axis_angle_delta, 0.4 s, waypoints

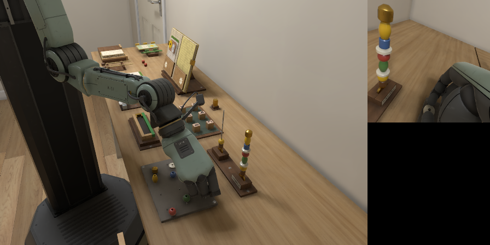R 651 140 26, 9 26 -96, 94 -33 0, 4, tips 22 39 129, 25 72 130, 8 52 84, -14 48 74. Camera 979 -216 528, -64 55 -54, 65 76 0

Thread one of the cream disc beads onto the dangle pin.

position: -4.1 3.1 6.3; rotation: 0.16 0.51 -0.84 8.3; gripper: 0.1; thumb: 0.0 0.2 -0.1; index: 0.0 -0.3 -0.1; middle: 0.0 0.0 -0.3; ring: 0.0 0.2 -0.4
